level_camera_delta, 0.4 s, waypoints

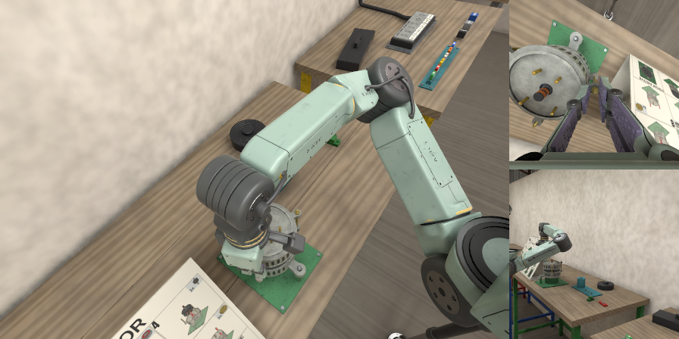R -50 517 177, 0 100 0, -24 0 -97, 15. Base. Camera 700, -8 79 60, 100 10 0

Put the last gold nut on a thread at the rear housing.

R503476507500504500505 B500500500
